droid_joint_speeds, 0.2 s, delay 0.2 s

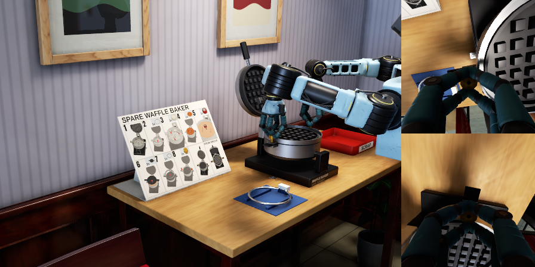R joints 101 35 -96 93 -81 90 45, 499 -131 175, 0 0 -100, -98 -20 0, 0, tips 19 -3 128, 19 3 129, -19 5 128, -19 -1 128. L joints 110 32 -108 92 -73 83 -47, 500 126 175, 0 0 -100, -21 -98 0, 0, tips 19 5 130, 19 -3 129, -19 -3 128, -19 4 128. Torso joints 662. Base. Camera -495 1502 664, 68 -68 -28, -71 -71 1

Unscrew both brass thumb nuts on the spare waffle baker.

[-0.07, -0.01, 0.09, 0.00, -0.07, 0.05, -1.97, 1.00, 0.000, 0.000, 0.000, 0.000, 0.000, 0.000, 0.000, 0.000, 0.000, 0.000, 0.000, 0.000, 0.10, -0.03, -0.15, 0.01, 0.09, -0.10, 1.99, 1.00, 0.000, 0.000, 0.000, 0.000, 0.000, 0.000, 0.000, 0.000, 0.000, 0.000, 0.000, 0.000, 0.004, 0.000, 0.000, 0.00]
